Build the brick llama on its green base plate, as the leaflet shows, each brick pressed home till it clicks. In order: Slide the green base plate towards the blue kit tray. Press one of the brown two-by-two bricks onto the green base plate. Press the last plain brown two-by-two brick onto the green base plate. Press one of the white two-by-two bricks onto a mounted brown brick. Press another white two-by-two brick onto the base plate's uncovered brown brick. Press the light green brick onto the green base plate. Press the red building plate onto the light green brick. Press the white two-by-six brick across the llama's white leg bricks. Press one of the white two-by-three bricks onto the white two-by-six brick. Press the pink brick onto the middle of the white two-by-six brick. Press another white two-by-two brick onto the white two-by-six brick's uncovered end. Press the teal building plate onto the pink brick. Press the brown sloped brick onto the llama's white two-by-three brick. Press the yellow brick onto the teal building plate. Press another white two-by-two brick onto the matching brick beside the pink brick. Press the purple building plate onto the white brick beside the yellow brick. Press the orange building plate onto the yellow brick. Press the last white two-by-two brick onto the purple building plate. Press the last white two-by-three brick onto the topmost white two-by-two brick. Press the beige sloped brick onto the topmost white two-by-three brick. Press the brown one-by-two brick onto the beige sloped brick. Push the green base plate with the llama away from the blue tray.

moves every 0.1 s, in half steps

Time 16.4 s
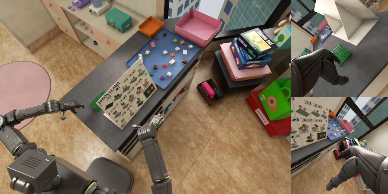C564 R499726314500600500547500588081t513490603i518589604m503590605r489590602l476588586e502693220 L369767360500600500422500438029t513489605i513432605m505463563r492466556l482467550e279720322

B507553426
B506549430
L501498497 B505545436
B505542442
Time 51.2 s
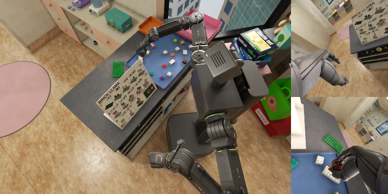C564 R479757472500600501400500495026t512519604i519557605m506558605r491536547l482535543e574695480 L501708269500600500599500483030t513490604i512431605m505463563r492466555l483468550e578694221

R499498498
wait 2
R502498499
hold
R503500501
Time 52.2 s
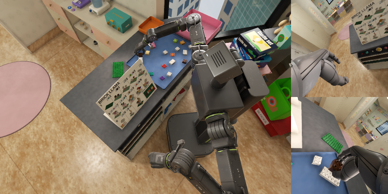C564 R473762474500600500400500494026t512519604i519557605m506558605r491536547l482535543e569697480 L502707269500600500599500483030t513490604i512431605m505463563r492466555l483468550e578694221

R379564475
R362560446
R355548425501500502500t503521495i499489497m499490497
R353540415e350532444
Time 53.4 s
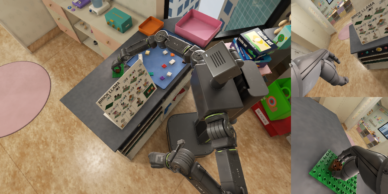C564 R426783452500600500400500494026t513518605i520557605m505557605r491536547l482535543e518711460 L502708269500600500599500483030t513490604i512431605m505463563r492466555l483468550e578695221

R500508500
R502504499
hold
R502504499498500501500
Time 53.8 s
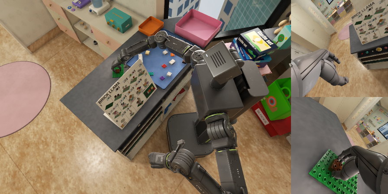C564 R425783452500600500400500494026t513518605i520557605m505557605r491536547l482535543e518712460 L502708269500600500599500483030t513490604i512431605m505463563r492466555l483468550e578694221

hold
hold
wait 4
R502500499
R502496499
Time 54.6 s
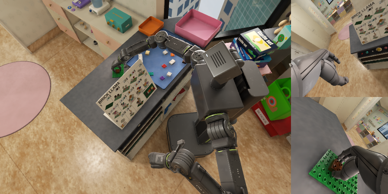C564 R425783452499600500400499494026t513518605i520557605m505557605r491536547l482535543e518712460 L502708269500600500599500483030t513490604i512431605m505463563r492466555l483468550e578694221

R501494497500498500500
hold
R501498497500498500500
R502500499500498500500
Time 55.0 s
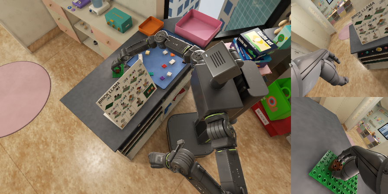C564 R425783451499600500400499493026t513518605i520557605m505557605r491536547l482535543e518712460 L501708269500600500599500483030t513490604i512431605m505463563r492466555l483468550e578694221

R502504499
R502508499
R502512499
R502516499
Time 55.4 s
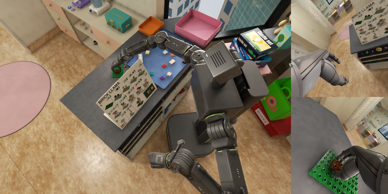C564 R425784451499600500400499493026t513518605i520557605m505557605r491536547l482535543e517712459 L502708269500600500599500483030t513490604i512431605m505463563r492466555l483468550e578694221

R503518501
R503518501
hold
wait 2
R503504501t501511498i500495499m500495499
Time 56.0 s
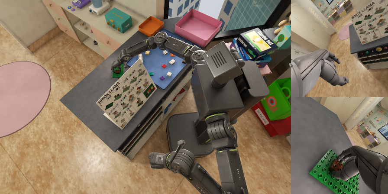C564 R425785451499600500400499493026t513518605i520557605m505557605r491536547l482535543e517713459 L502708269500600500599500483030t513490604i512431605m505463563r492466555l483468550e578694221

R503498501t499500500i500499500m500499500
R503496501t500499500i500501500m500501500
R503494501t500499500i500502500m500502500
R505480502t500499500i500502500m500502500
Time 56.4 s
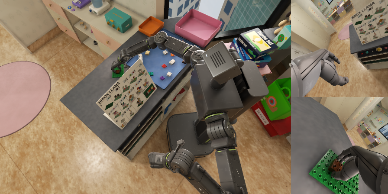C564 R425784451500600500400500493030t513516605i520559606m505559605r491536547l482535543e517713459 L501708269500600500599500483030t513490604i512431605m505463563r492466555l483468550e578694221

R513464505t500498500i500503500m500503500
R542452523500496500500t500492500i500508500m500508500r500500501l500498502
R577450543500490500500t500489500i500512500m500513500r500498505l500499502e576462561
R610460564500482500500t500492500r500499504l501498505e602464572
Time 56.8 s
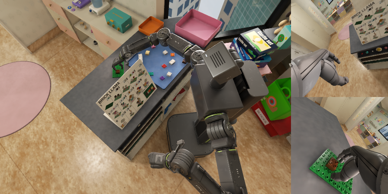C564 R430778454499600500400499491044t513510605i520566606m506566606r491535549l481534544e524709465 L501708269500600500599500483030t513490604i512431605m505463563r492466555l483468550e578695221

R629476573500476500500l500500503e616470568
R638488578499472498500r500498503l500500502
R640492580499468498500r500498503l500500501
R643492576499466498500l500500501
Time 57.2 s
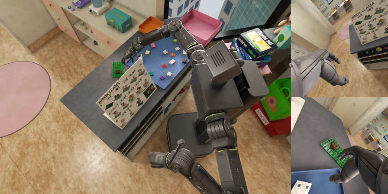C564 R452775467499600500403499476054t513506605i520572606m506573605r491533553l481534547e544704476 L502707269500600500599500483030t513490604i512431605m505463563r492466555l483468550e578694221

R644492569499464498500l501500501
R648492552499462498500r500501501l501500501
R654492535499460498500e612470513
R659492515498458501500r500501501l500500501e615472505
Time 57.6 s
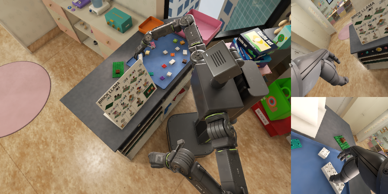C564 R477773477500600501410500456054t513506605i520572606m505573605r491533555l482533549e563698480 L501708269500600500599500483030t513490604i512431605m505463563r492466555l483468550e578694221

R661494501497458499500l500500501e616476496
R660494493497458499500e613478489
R660494488499458498500e610480482
R660494488499458498500e613486474
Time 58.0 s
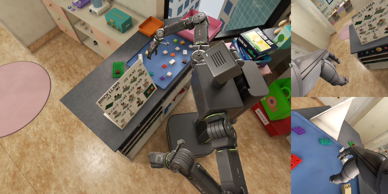C564 R503772477499600501424500436054t513506605i520572606m506573605r491534555l482533549e583694478 L501708269500600500599500483030t513490604i512431605m505463563r492466555l483468550e578694221

R662494488499458498500e608484467
R662494488497460499500
R660494488497462499500
R659494487497464497500
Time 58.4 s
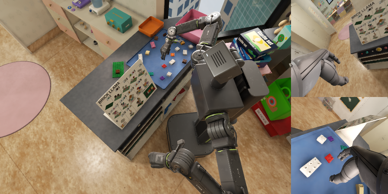C564 R530771475499600500440500420054t513506605i520572606m506573605r491534555l482533549e602691472 L502708269500600500599500483030t513490604i512431605m505463563r492466555l483468550e578694221

R659494487498466496500
R656494488499470498500
R648494489499476498500e562456446
R618496491499482498500e537456460
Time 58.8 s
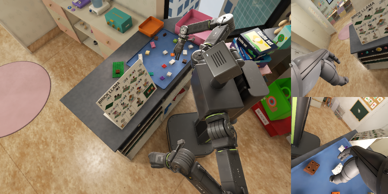C564 R556770473499600500455500410054t513506605i520572606m506573605r491534555l482533549e616687462 L502708269500600500599500483030t513490604i512431605m505463563r492466555l483468550e578694221

R586496494499488498500e516458476
R549498497e507472486
hold
hold
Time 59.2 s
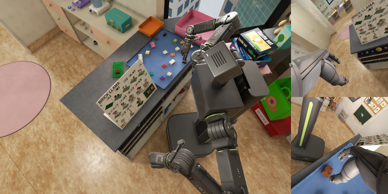C564 R567770472499600500460500408054t513506605i520572606m506573605r491534555l482533549e619681458 L502708269500600500599500483030t513490604i512431605m505463563r492466555l483468550e578694221

hold
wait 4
R498500501
hold
hold
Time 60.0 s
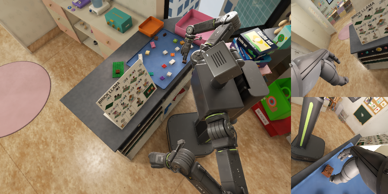C564 R567770472500600500460500408054t513506605i520572606m506573605r491534555l482533549e618681458 L502707269500600500599500483030t513490604i512431605m505463563r492466555l483468550e578694221

hold
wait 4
R499526498t500503500i500496500m500495500
R500552496
R501570497t500503500i500496500m500495500
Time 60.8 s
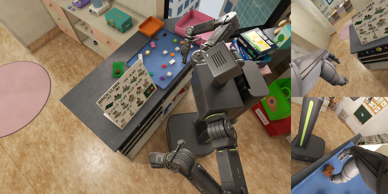C564 R567774472500600500460500408049t513508605i520569606m505570606r491534555l482533549e618683460 L502708269500600500599500483030t513490604i512431605m505463563r492466555l483468550e578694221

R499570498t500503500i500496500m500495500
R500554500t500503500i500495500m500495500
R500534500502500499500t500504500i500495500m500494500
R500516500t500504500i500494500m500494500
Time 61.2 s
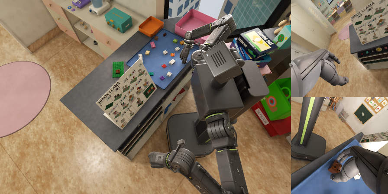C564 R567784472500600499460499408041t513511605i520564606m505564606r491534555l482533549e616689463 L502707269500600500599500483030t513490604i512431605m505463563r492466555l483468550e578694221

Rt500504500i500494500m500494500
Rt500505500i500494500m500494500
Rt500505500i500494500m500494500
Rt500505500i500494500m500494500
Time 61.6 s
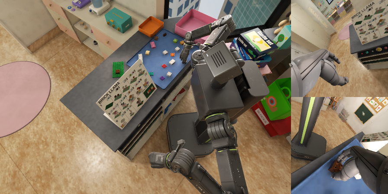C564 R567785472500600500460500408030t513515605i520558606m505557606r491534555l482533549e616690463 L502707269500600500599500483030t513490604i512431605m505463563r492466555l483468550e578694221

Rt500502499i500498499m500499499
Rt500510498i499496499m500496498r500500499
Rt501519495i499493497m499493496r500500497l500500498
Rt502524494i499490497m499490496
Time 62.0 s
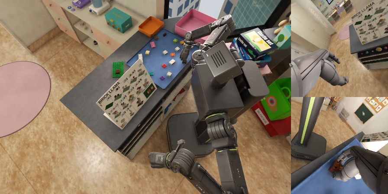C564 R567785472500600500460500408027t512516604i520556605m505556605r491534555l482533549e616690463 L502707269500600500599500483030t513490604i512431605m505463563r492466555l483468550e578694221

Rt502522494i499489497l501500498
Rt502522494m500489496r500500498l501501498
Rr500500498
R499490498r500500498l500500498
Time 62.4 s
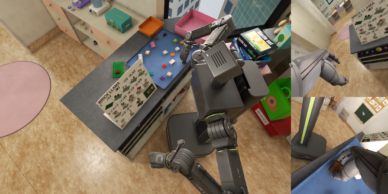C564 R567784472500600500460500408026t513517604i520556605m506556605r492534552l482534546e616690463 L502707269500600500599500483030t513490604i512431605m505463563r492466555l483468550e578694221

R499474498
R482452499500502500500r500500498l500500498
R449434498500506500500
R408434498500514500500
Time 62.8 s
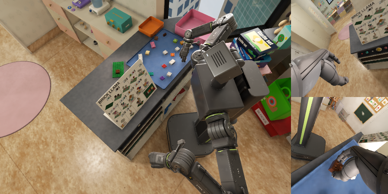C564 R564778472500600500459500409026t513517604i520556605m506556605r492534550l482534544e616686462 L502707269500600500599500483030t513490604i512431605m505463563r492466555l483468550e578694221

R374454495497520499500r500501498l500501498e448486535
R352478493498526501500
R341494494498530501500
R338498493500534500500
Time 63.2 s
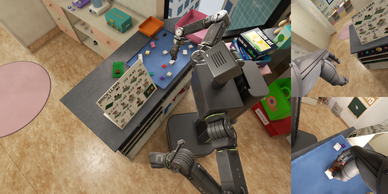C564 R541772471501600500447500415026t513517604i520556605m506556605r492534548l482535543e605685469 L502708269500600500599500483030t513490604i512431605m505463563r492466555l483468550e578694221

R338498493501536502500
R338498493501540502500i498489497r500501499
R338500493500542504500
R338500493501542502500
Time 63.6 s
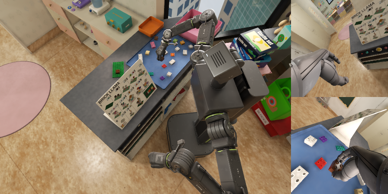C564 R514772470502600500430501428026t513517604i520556606m506556605r492535547l482535543e589689476 L502708269500600500599500483030t513490604i512431605m505463563r492466555l483468550e578694221

R340500492501542502500
R340500492501544502500
R340498492502544504500
R340498492502544504500
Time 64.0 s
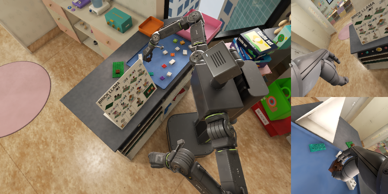C564 R487773469502600499415501448026t513517604i519556606m506556605r492535547l482535542e570693480 L501708269500600500599500483030t513490604i512431605m505463563r492466555l483468550e578694221

R340498492502542504500
R338500493502542504500
R338500493502540504500
R338500493502538504500
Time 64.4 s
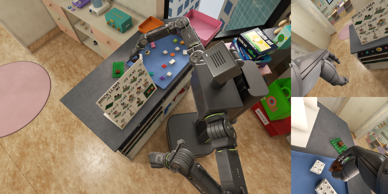C564 R460773468502600499405501469026t513517604i519556606m506556605r492535547l482535542e550703478 L501708269500600500599500483030t513490604i512431605m505463563r492466555l483468550e578694221

R338502493502536504500e364550445
R343508493501532502500e358544428
R348516495503528503500
R380528494503522503500
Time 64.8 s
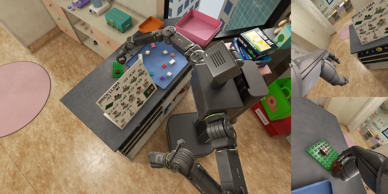C564 R433774467501600498401501487026t513517604i519556606m506556605r492535547l482535542e527712467 L501708269500600500599500483030t513490604i512431605m505463563r492466555l483468550e578694221

R427540496
R469540498
R492534501
R501524502503502501500
